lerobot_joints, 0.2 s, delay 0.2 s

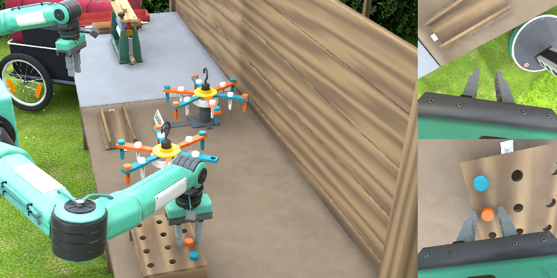R joints 112 80 -121 114 -90 79 -44, 476 -457 79, 1 1 -100, -98 22 -1, 38. L joints 101 72 -80 124 105 -104 5, 438 342 256, 1 -1 -100, -77 -64 0, 28. Torso joints 592. Base. Camera -44 -1518 1038, 42 77 -49, 88 -47 1
{"right_j1.pos": 111.9, "right_j2.pos": 79.7, "right_j3.pos": -121.2, "right_j4.pos": 113.9, "right_j5.pos": -90.5, "right_j6.pos": 78.9, "right_j7.pos": -44.1, "right_grip.pos": 35, "left_j1.pos": 101.2, "left_j2.pos": 71.5, "left_j3.pos": -79.8, "left_j4.pos": 124.0, "left_j5.pos": 104.7, "left_j6.pos": -104.5, "left_j7.pos": 4.7, "left_grip.pos": 25, "t1.pos": 592.1, "forward.pos": 0.0, "left.pos": 0.0, "turn_left.pos": 0.0}

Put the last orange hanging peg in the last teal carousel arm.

{"right_j1.pos": 111.9, "right_j2.pos": 79.7, "right_j3.pos": -121.2, "right_j4.pos": 113.9, "right_j5.pos": -90.4, "right_j6.pos": 78.9, "right_j7.pos": -44.1, "right_grip.pos": 0, "left_j1.pos": 101.2, "left_j2.pos": 71.5, "left_j3.pos": -79.8, "left_j4.pos": 124.0, "left_j5.pos": 104.7, "left_j6.pos": -104.5, "left_j7.pos": 4.7, "left_grip.pos": 25, "t1.pos": 592.1, "forward.pos": 0.0, "left.pos": 0.1, "turn_left.pos": 0.0}
